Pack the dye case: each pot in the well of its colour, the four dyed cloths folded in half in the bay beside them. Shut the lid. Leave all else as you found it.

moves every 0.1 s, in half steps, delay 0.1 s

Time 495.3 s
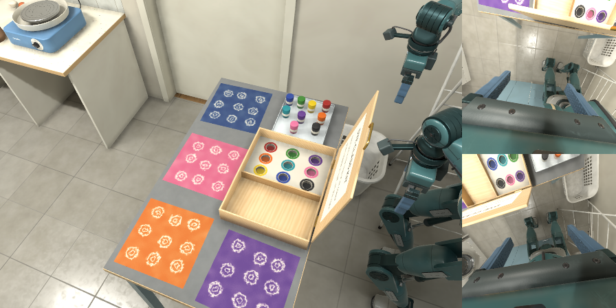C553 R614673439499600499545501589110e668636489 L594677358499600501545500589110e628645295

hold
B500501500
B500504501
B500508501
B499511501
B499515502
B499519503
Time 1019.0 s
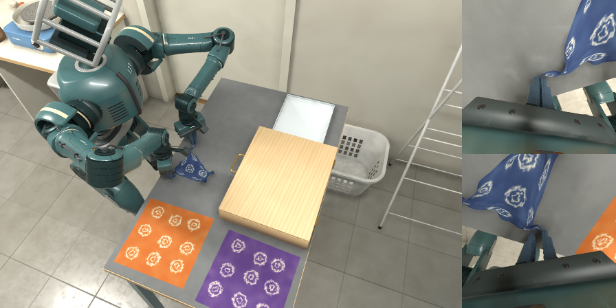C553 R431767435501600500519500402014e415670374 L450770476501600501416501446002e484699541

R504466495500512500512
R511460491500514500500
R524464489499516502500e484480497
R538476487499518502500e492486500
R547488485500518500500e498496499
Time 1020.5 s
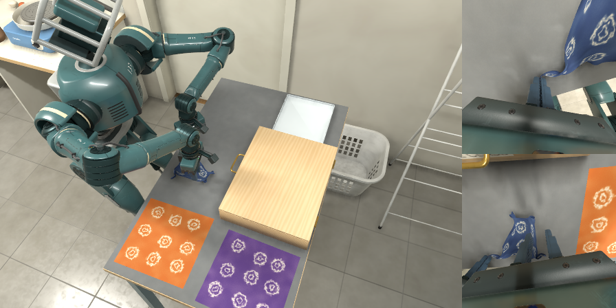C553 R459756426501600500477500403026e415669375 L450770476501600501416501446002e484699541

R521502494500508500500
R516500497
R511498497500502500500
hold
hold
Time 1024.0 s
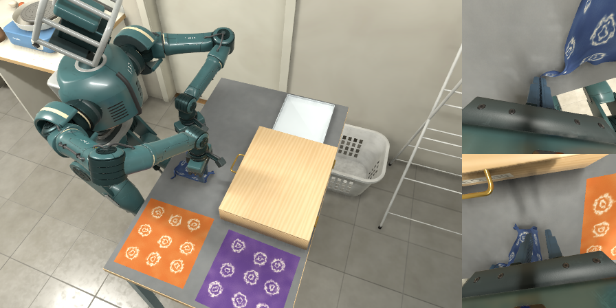C553 R464757425500600500470500405026e417671376 L450770476501600501416501446002e484699541

R506524508500504500500
R505528506501504498500
R505530504501504498500
R503530503500504500500
R501528503500504500500
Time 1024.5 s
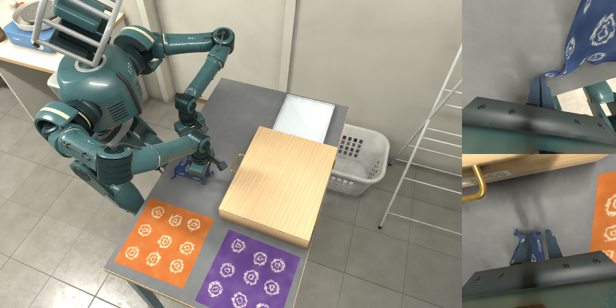C553 R466765427500600500467500406026e420673378 L450770476501600501416501446002e484699541

R502522501500504500500
R503518499
R502514501500502500500
R500510500
R500506500
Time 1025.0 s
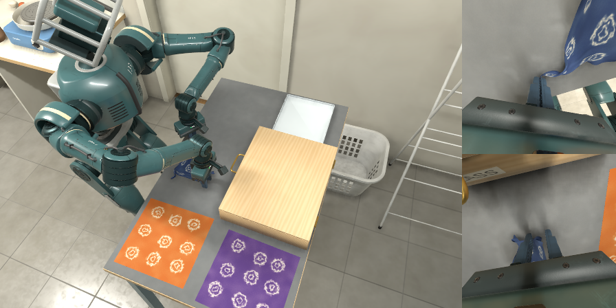C553 R466770427500600500464500407026e422677379 L450770476501600501416501446002e484699541

hold
hold
R500500500500500500492
hold
hold
hold
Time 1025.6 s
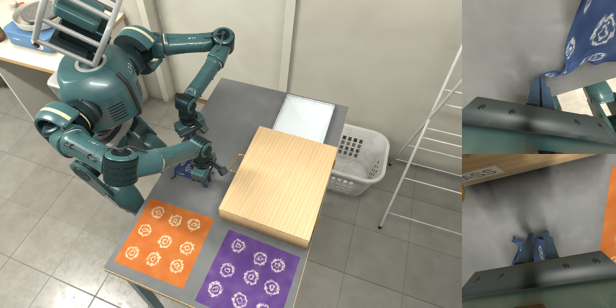C553 R466770427500600500464500407018e422677379 L450770476501600501416501446002e484699541

R500500500500500500491
hold
hold
hold
R500500500500500500495
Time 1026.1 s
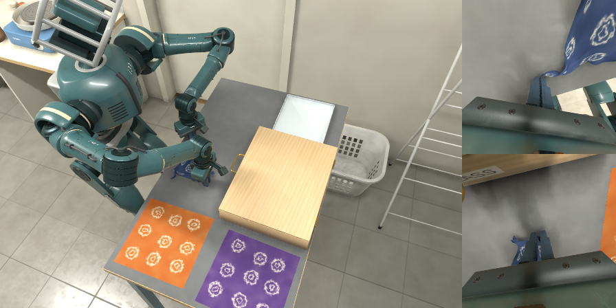C553 R466770427500600500464500407008e422677379 L450770476501600501416501446002e484699541

hold
hold
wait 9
R500500500500502500500 L500500500500502500500
R498500499500506500500 L502500501
R496498499500510500500 L504500501500504500500
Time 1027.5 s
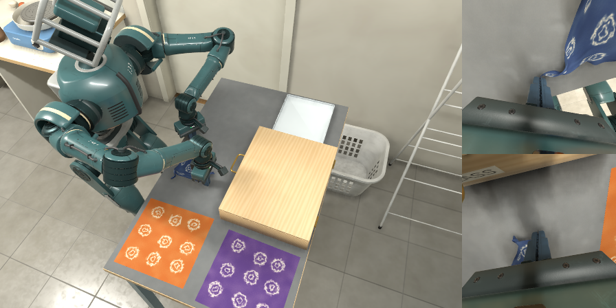C553 R466770427500600500463500407002e422677379 L450770476501600501416501446002e484699541

R496498499500514500500 L506500502500506500500
R496498499500520500500 L510498501500508500500
R495500496500526500500 L512498502500508500500
R493498496500530500500e496484501 L513498500500510500500
R491498495500532500500e497484503 L515498500500512500500
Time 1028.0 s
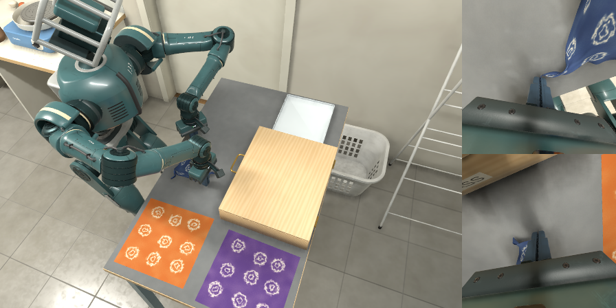C553 R465770426500600500449500414002e422676379 L452770476501600501413501451002e483699542

R492496498500534500500e496490499 L514498502500512500500
R492498498500536500500e495496496 L514498502500512500500
R493498496498536499500e493504489 L515498500501512498500
R491498495500534500500e490512484 L516498501500512500500
R491498495500534500500e492506487 L516498501500514500500
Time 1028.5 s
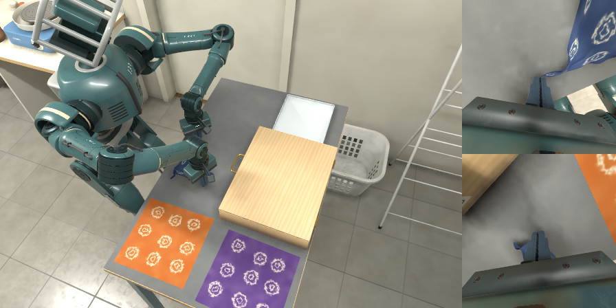C553 R463769425501600500424500435002e420674378 L456769477501600501408501461002e483697544

R490498497500534500500 L516498503500512500500
R492498498500534500500 L514498502500512500500
R493498496500532500500 L513500500500512500500
R495498496500528500500 L511498499500510500500
R494498498500524500500 L510498501500508500500
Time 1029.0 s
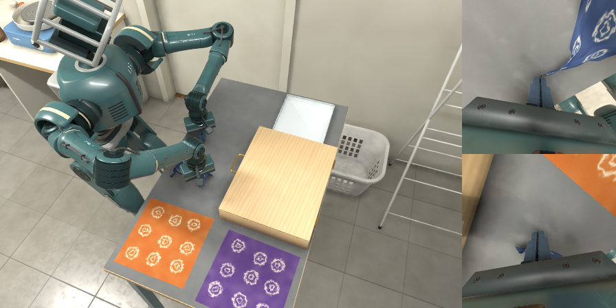C553 R461769424501600500408501461002e419675376 L460769477501600501404501472002e483696546

R494498498500518500500 L508498500500506500500
R496498499500514500500 L506500502500506500500
R499498497500510500500 L504500501
R500500500500506500500
hold
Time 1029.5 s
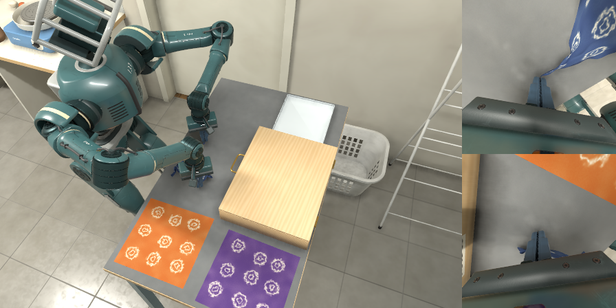C553 R460768424501600500403501477002e418674375 L462768477501600501402501478002e483696547

hold
hold
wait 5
R499500497 L501500503
R499500496 L501500504
R499500491 L502500507
